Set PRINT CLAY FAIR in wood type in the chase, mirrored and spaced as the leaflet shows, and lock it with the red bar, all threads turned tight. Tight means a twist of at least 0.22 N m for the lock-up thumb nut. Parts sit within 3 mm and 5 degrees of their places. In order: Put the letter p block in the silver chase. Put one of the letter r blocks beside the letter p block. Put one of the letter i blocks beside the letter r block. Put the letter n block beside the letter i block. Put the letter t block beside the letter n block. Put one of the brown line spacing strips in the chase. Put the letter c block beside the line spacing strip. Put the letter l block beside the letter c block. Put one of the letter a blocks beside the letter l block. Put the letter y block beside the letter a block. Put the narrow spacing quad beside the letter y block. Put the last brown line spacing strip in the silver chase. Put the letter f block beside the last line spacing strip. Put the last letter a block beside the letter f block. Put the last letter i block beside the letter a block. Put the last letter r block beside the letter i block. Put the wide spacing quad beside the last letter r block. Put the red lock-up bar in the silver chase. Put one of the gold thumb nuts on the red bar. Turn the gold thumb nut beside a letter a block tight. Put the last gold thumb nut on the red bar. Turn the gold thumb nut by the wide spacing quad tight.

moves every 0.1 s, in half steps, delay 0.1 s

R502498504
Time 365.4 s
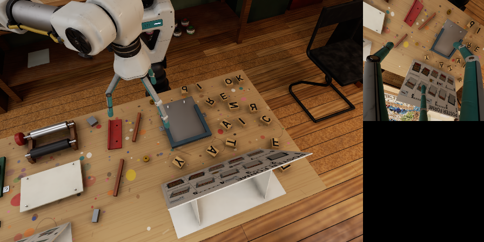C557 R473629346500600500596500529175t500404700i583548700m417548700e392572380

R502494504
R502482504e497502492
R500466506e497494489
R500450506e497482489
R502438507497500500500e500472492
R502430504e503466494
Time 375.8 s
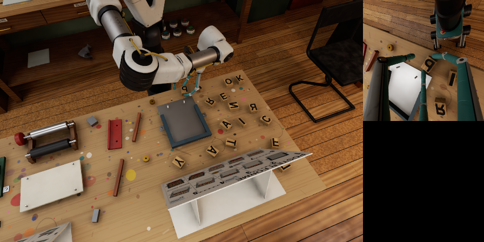C557 R498703426458591494590542513048t500469699i527515699m473515699e470613368

Rt500510498i488493497m512493497
R503500503t500519495i476487493m524487493
Rt500520494i471485490m529485490
Rt500490503i500506501m500506501
Rt500483506i502509502m498509502
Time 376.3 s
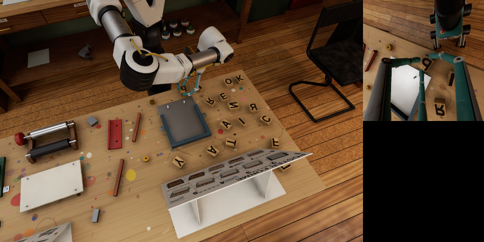C557 R499703426459591494590542513030t500487694i525507698m475507698e470614368

R500494503t500483505i501510502m499510502
R500488503t500496501i500505501m501505501
R500468503t500501499i499503500m501503500
R500450503
R500442503i498500499m501499499
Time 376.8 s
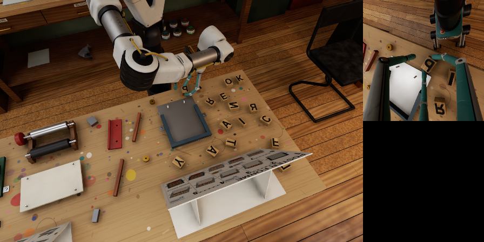C557 R499699426459591494590542513050t500470699i527519700m473519700e470612367

R500448503i498498499m502498499
R500464503m502498499
Ri498497499m502498499
R500490503m502498499
Rm503498500
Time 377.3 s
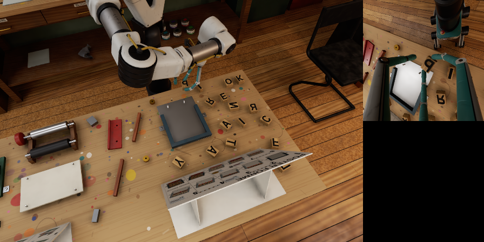C557 R499693426459591494590542513048t500471699i527516699m474516699e470608367

Ri497498500m503498500
hold
hold
hold
R499498499497506497500i496499499
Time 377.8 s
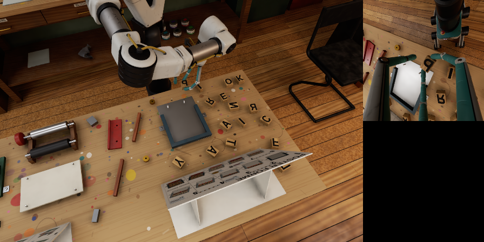C557 R499693426459591494590542513047t500471699i526515700m474515700e470608367

R496498493494516494500
R491496478488538486500m503499499
R486496462481562479500m504499499
R483498445475588471500
R480500434472608465500
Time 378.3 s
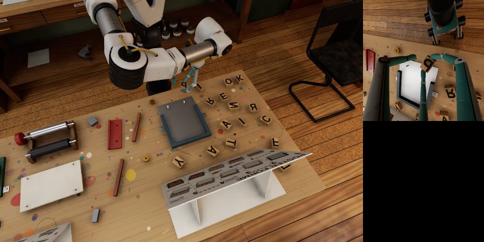C557 R498693420467594497593532482046t500471699i526514699m474514699e460606362

R481502427476620464500
R484500424481626462500e338488468
R488500420489628465500e337490480
R489498418493628466500i496500499m505500499
R492498415501628470500
